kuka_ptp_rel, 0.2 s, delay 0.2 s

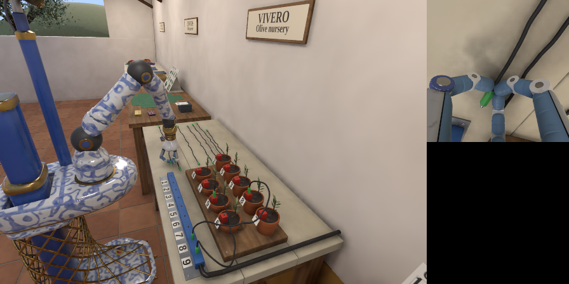R joints 4 38 27 120 -34 30 62, 431 124 9, -1 -1 -100, 97 -23 0, 3, tips 0 -14 131, 2 2 131, -9 6 130. Torso joints 523. Base. Camera 143 -928 680, 41 79 -45, 89 -45 3

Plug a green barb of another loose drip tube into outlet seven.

PTP_REL {A1 7.32, A2 -4.81, A3 2.42, A4 2.48, A5 4.62, A6 1.51, A7 -5.33}
GRIP(0.5)
SET_thumb({thumb_x 0.0, thumb_y 2.7, thumb_z -1.3})
SET_index({index_x -4.0, index_y -1.9, index_z -2.2})
SET_middle({middle_x 2.8, middle_y -2.8, middle_z -2.4})
